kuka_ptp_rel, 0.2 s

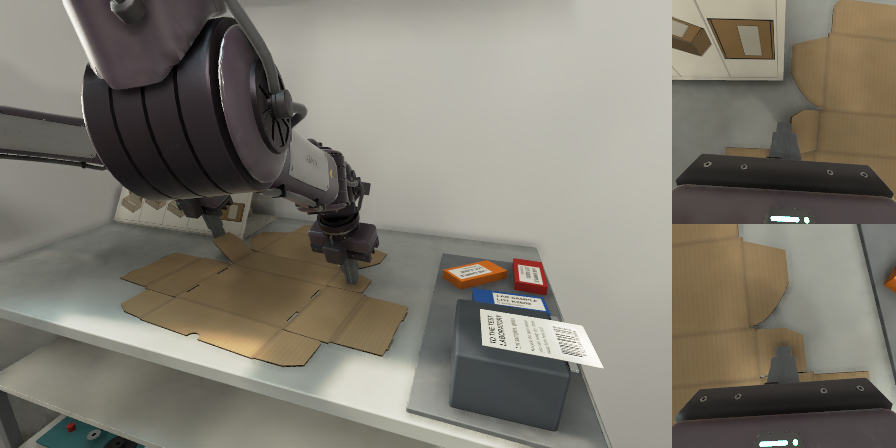R joints 14 4 -19 62 -1 -52 19, 571 -153 797, 38 -1 -92, 1 -100 1, 0. L joints 10 4 -14 71 0 -59 17, 566 168 831, 38 1 -93, 4 -100 1, 0. Torso joints 896. Base. Camera -5 -414 1123, 84 43 -33, 46 -89 0

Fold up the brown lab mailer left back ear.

R: PTP_REL {A1 0.08, A2 -0.02, A3 0.01, A4 -0.12, A5 -0.01, A6 0.02, A7 0.00}
R: GRIP(1.4)
L: PTP_REL {A1 -0.97, A2 -2.72, A3 2.71, A4 2.09, A5 -2.54, A6 -0.52, A7 0.47}
SET_base({forward -0.1, left 0.2, turn_left 0.01})
